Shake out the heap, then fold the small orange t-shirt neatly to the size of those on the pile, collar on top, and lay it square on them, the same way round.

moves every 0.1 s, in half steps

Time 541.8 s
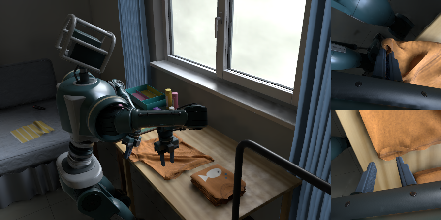C525 R487716552500600500586500550040e517624494 L432731595465591480550537578003e417654666

R479522493e501524504
hold
hold
hold
R500500500
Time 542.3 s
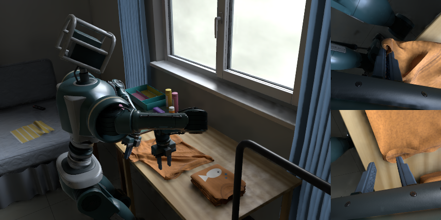C525 R484719551499600500586500550040e517627494 L432731595465591480550537578003e417655667

R497502501500500500496
R490514509
R483528517498500499500
R480532521
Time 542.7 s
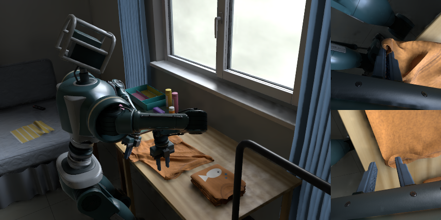C525 R482722553500600499586501550036e517630498 L432731595465591480550537578003e417655667

R483530519501500498500
R487528512
R491528507
R497526503
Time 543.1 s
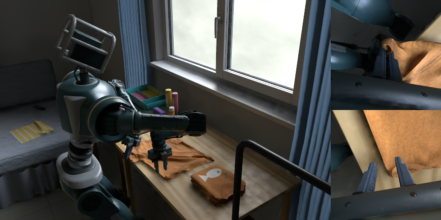C525 R479728556500600500586500550036e517635503 L432731595465591480550537578003e417655667

R499524497
R502520494
R503518492
R505510493
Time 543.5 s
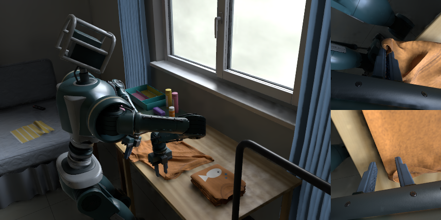C525 R480732555500600500586500550036e517638503 L432731595465591480550537578003e417655667

R505504491
R506502489
R507502487e498506482
R508502484e498508470
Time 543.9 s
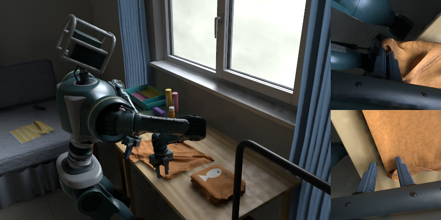C525 R481733553500600500586500550036e517638500 L432731595465591480550537578003e417655667

R509502480e496508469
R512500479e497500473
R513500481e498496476
R508500488e498500482
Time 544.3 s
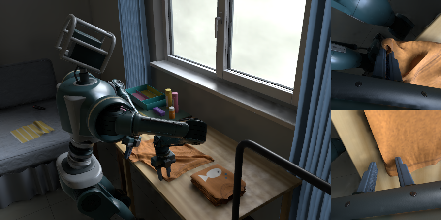C525 R483733548500600500586500550036e516639494 L432731595465591480550537578003e417655667

hold
hold
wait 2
R500502500
R502504501
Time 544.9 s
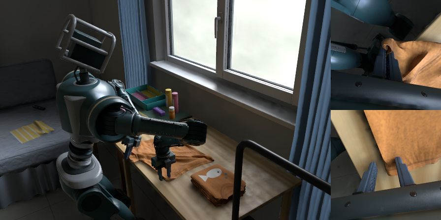C525 R483733548500600500586500550036e516639493 L432731595465591480550537578003e417655667

hold
R501504498
R498506499
R500506500
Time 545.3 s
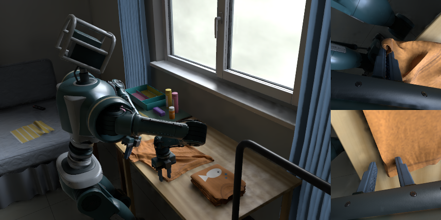C525 R483734548500600500586500550036e516640493 L432731595465591480550537578003e417655667

R500504500
R500504500
R500506500
R500506500
R500500500
hold
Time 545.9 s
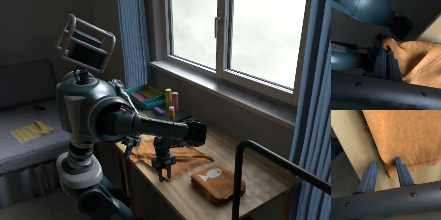C525 R484735548501600500586499550036e516640493 L432731595465591480550537578003e417655667

hold
hold
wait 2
R500500500500500500464
hold
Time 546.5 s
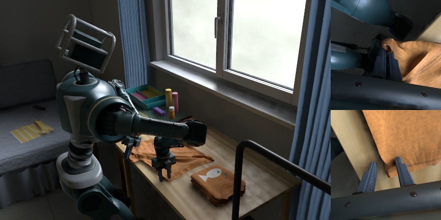C525 R484735548500600500586500550033e516640493 L432731595465591480550537578003e417655667

hold
hold
hold
hold
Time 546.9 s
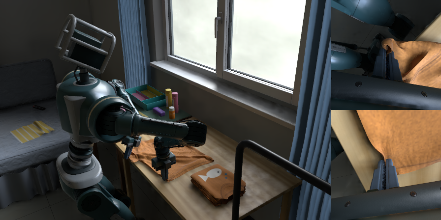C525 R484735548500600500586500550002e516640493 L432731595465591480550537578003e417655667

hold
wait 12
R501500496 L503500499
R503498492 L503498497501502498500
R505498491 L506498496
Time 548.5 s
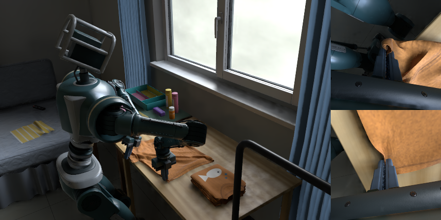C525 R484734548500600500586500550002e516640493 L432731595465591480551537578003e417655666

R505496491 L506498496499502497500
R505496491 L506498496499502497500
R505496491e496504482 L504498495499502497500
R505496491e494508481 L504498495501502498500
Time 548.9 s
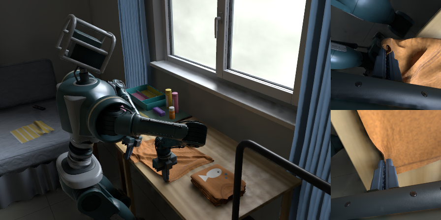C525 R485734546500600500586500550002e516639490 L433730594466592480553536577003e418655666

R503496491e494508481 L506498496501502498500
R505496491e495504485 L505498498501504498500
R505498491e496500486 L505498498499502497500
Re498500493
